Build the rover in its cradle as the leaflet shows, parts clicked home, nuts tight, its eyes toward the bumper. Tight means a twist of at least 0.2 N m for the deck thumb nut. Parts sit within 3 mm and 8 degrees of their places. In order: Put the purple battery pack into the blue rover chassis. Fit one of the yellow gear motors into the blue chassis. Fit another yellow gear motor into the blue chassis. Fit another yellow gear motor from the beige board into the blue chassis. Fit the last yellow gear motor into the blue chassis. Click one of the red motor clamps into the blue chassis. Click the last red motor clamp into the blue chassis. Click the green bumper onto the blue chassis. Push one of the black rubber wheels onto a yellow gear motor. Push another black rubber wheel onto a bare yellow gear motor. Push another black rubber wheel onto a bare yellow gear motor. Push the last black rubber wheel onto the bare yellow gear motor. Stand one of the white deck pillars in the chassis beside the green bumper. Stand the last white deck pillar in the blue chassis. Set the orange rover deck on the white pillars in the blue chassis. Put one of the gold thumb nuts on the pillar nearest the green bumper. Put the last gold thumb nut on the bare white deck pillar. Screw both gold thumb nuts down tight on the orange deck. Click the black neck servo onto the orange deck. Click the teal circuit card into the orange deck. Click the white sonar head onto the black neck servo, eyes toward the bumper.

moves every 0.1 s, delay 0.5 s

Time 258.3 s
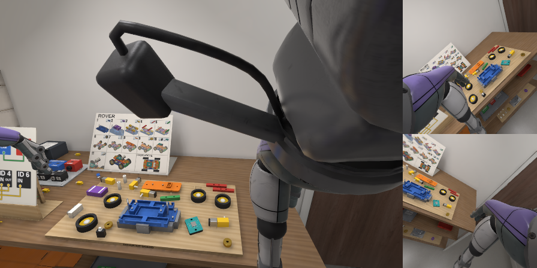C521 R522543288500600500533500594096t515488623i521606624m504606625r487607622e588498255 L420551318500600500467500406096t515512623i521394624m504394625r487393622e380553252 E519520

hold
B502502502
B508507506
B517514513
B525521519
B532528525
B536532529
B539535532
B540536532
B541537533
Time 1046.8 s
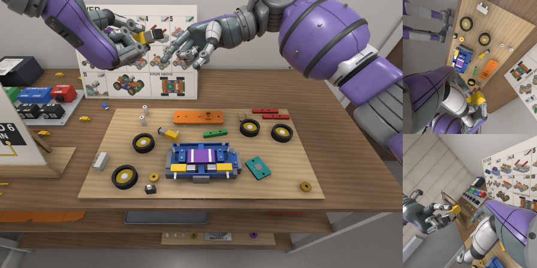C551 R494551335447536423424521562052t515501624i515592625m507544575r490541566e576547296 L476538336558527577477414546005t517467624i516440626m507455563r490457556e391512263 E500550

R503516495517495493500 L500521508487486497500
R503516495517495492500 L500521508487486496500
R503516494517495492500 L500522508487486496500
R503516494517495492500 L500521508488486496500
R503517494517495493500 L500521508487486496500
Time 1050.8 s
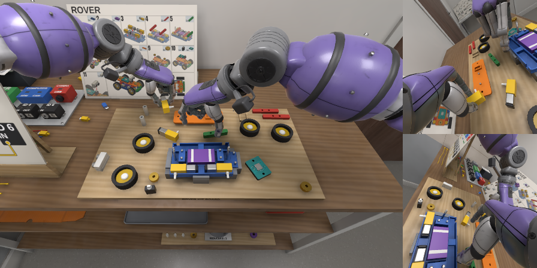C551 R503587326500600500410500544052t515501624i515592625m507544575r490541566e593547288 L475595359499600503407501464005t517467624i516440626m507455563r490457556e415523290 E500550

L480498485500480500500e484487483
L481500486499480500500e483497484
L480502488499480500500e481506484
L481505490500480500500e480517485
L480507491500479500500e481523486
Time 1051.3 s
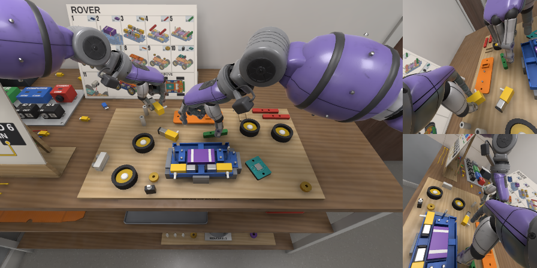C551 R503587326500600500410500544052t515501624i515592625m507544575r490541566e593547288 L468592351499600502426501433005t517467624i516440626m507455563r490457556e407512281 E500550

L480510493500479501500e484524488
L479512494500479501500e487521490
L479513495500480500500
L479513495500480500500
L480513495500480500500
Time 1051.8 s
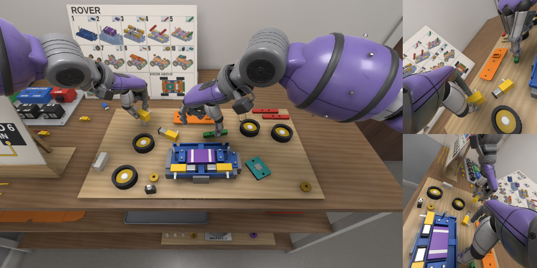C551 R503587326500600500410500544052t515501624i515592625m507544575r490541566e593547288 L458593344499600502454501411005t516467624i516440626m507455563r490457556e397517273 E500550

L482512495500481500500
L485516495500485500500
L490517497500490500500
L495511499
L498504500500499501500
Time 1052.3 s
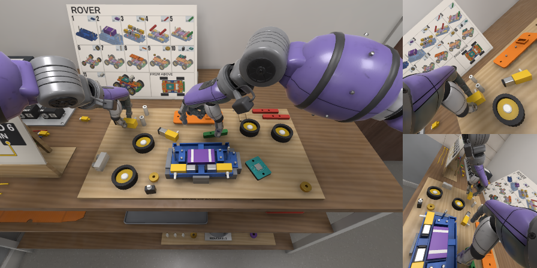C550 R503587326500600500410500544052t515501624i515592625m507544575r490541566e593547288 L448599341498600501486500401005t516467624i516440626m507455563r490457556e393524269 E500550

hold
hold
hold
L501501500500499500500
L501503500
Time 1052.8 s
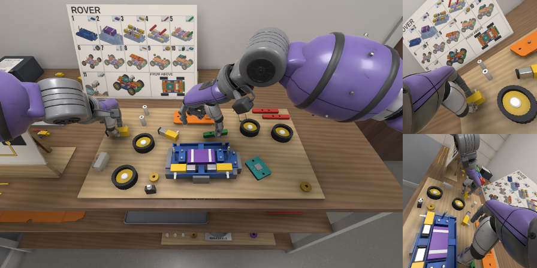C551 R503587326500600500410500544052t515501624i515592625m507544575r490541566e593547288 L441606340498600500509500400005t516467624i516440626m507455563r490457556e392528268 E500550

L501504500500499500500
L500503500499499500500
L500502500
L500501500500499500500
hold
hold
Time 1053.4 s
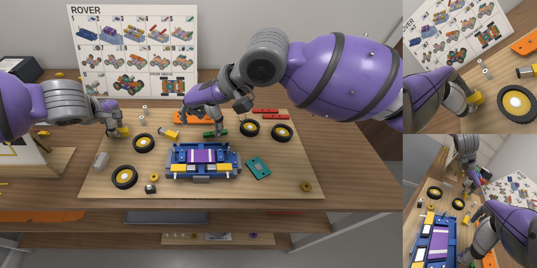C551 R503587326500600500410500544052t515501624i515592625m507544575r490541566e593547288 L441607339497600500510500400005t516467624i516440626m507455563r490457556e392529269 E500550

R500494503495501502500 Lt503479492i503522491
R500488505489503505500 L500500500t501493498i501508498
R500484507486504507500 Lt500501500i501500500
R500483508484505507500 L500499500t500501500i501499500
R500482508483505507500 Lt500501500i500498500
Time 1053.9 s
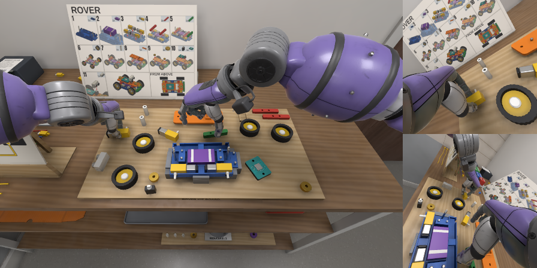C550 R503587326500600500410500544052t515501624i515592625m507544575r490541566e593547288 L441607340497600500512500401005t516467624i516440626m507455563r490457556e392529269 E500550

R500481507483505508500 Lt500501500i500498500
R500481507483505508500 L500498500t500505500i500495500m500500502r500501502e501496501
R500482506483505508500 L500496500i499494500r500501505
R501482506483505508500 L500494500t499504500i499496500m500502507r500501505
R501484506483505507500 L500492500500500499500m500502508r500501505
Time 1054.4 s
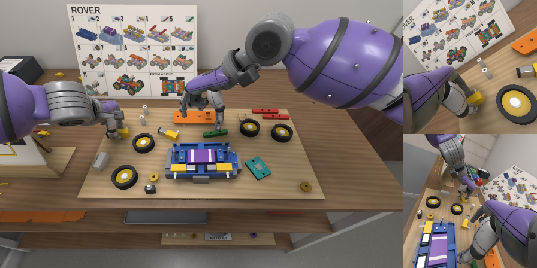C550 R503581328491598482413501549052t515501624i515592625m507544575r490541566e591546289 L441607339497600500511500401008t516470624i516438626m507455563r490457556e392529269 E500550

R500483506483505507500 L501489500500501498500m500501507r500501505
R500483505484505507500 L500489500t500501500i500499500m500500502r500501504
R501483505484504508500e495498503 L500490499m500500502r500501503
R501483505483505508500 L500492499500500499500m499499502r500501502
R501484505483505507500 L501495500
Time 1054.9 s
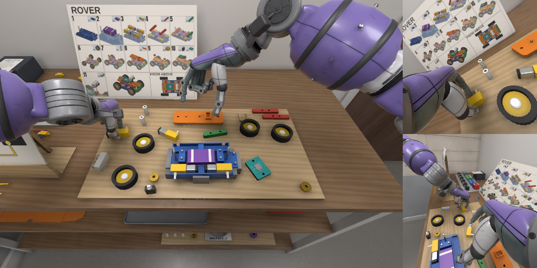C551 R502570331474584452417506556052t515501624i515592625m507544575r490541566e587546292 L441605339497600500511500401016t515475624i515432626m507457567r490458560e392527269 E500550

R500484505483505507500
R500484505483505508500 L500500500
R500484504484505508500
R500484504483505507500
R500483504483505507500
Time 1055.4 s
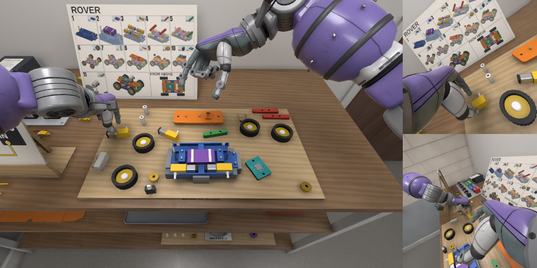C551 R502560333459561433421513560052t515501624i515592625m507544575r490541566e583545293 L442600339500600500511500401017t515475624i515431626m506457573r490460566e391526267 E500550

R500484504483505508500
R500484504483504508500
R500484504483504508500
R500485504483505507500e502504498
R500488504483505507500e503506497
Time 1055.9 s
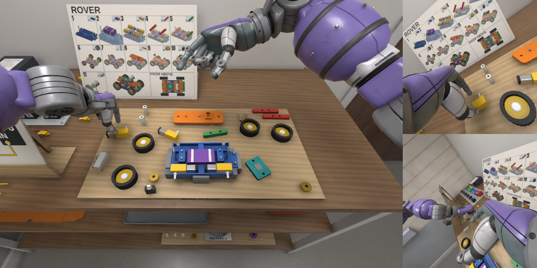C550 R501550335446532422424522562052t515501624i515592625m507544575r490541566e581547294 L442600339500600500510500401017t515475624i515430626m506456574r490460566e391526267 E500550

R499492505484505507500e500511497
R498499507486504507500e495516497
R498504508489504505500e494514498
R499504505493502503500
hold
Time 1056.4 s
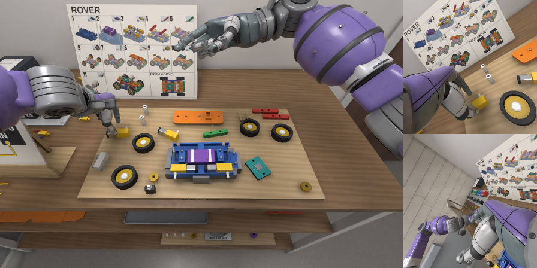C551 R501541337437501422426530560052t515501624i515592625m507544575r490541566e581550293 L442600339500600500510500401017t515475624i515430626m506456574r490460566e391526267 E500550

hold
L499508500500499500500
L499515501501498500500t500497500i500505499
L499518500t500495500i500507499
L500514500t500495500
